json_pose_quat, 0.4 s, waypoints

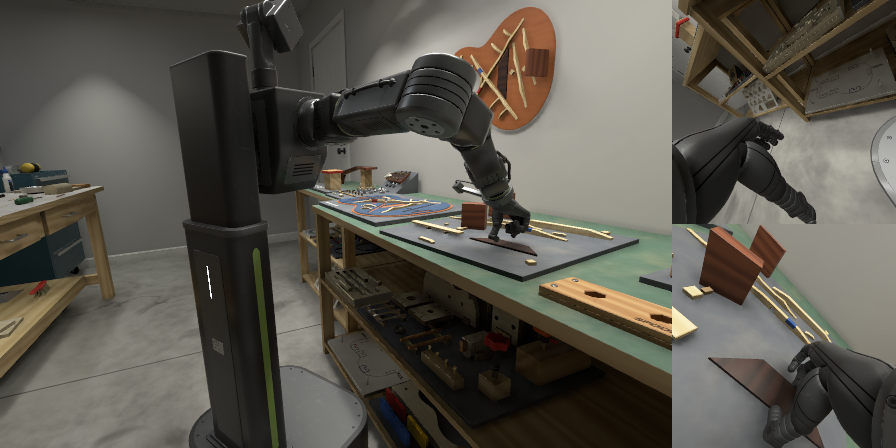R 305 -522 804, -1 0 -100, 92 -40 0, 31, tips 13 9 91, 13 70 91, 6 36 63, -8 34 55, -18 33 50. L 128 288 436, 6 5 -100, -98 -21 -7, 81, tips 13 10 103, 18 -89 104, 3 -90 105, -11 -90 102, -24 -88 86. Base. Camera -549 -702 1035, 76 62 -22, 62 -78 -5
{"right": {"position": [0.305, -0.522, 0.804], "rotation": [0.001, -0.837, -0.547, 0.003], "gripper": 0.031, "thumb": [0.013, 0.009, 0.091], "index": [0.013, 0.070, 0.091], "middle": [0.006, 0.036, 0.063], "ring": [-0.008, 0.034, 0.055], "little": [-0.018, 0.033, 0.050]}, "left": {"position": [0.128, 0.288, 0.436], "rotation": [0.037, -0.776, 0.629, -0.008], "gripper": 0.081, "thumb": [0.013, 0.010, 0.103], "index": [0.018, -0.089, 0.104], "middle": [0.003, -0.090, 0.105], "ring": [-0.011, -0.090, 0.102], "little": [-0.024, -0.088, 0.086]}, "base": [0.000, 0.000, 0.000]}

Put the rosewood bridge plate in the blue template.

{"right": {"position": [0.306, -0.522, 0.788], "thumb": [0.012, 0.010, 0.091], "index": [0.013, 0.069, 0.091], "little": [-0.018, 0.033, 0.049]}}
